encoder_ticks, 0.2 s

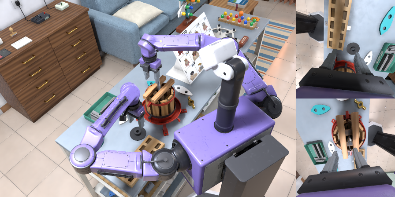R joints 132 -3 57 63 110 103 81, 525 39 306, 0 0 -100, -89 -46 -1, 48. L joints 105 62 87 125 -39 -117 36, 402 208 199, -1 0 -100, 91 41 -1, 55. Torso joints 721. Base. Camera -359 457 1206, 63 -27 -73, -49 -87 -10
3549,2019,2697,2762,3302,3219,2967,48,3238,2759,3041,3469,1604,720,2454,55,721,0,0,2048

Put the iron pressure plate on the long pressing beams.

3605,2139,2693,2877,3282,3230,2803,48,3114,2697,3032,3388,1434,823,2377,55,720,0,0,2048
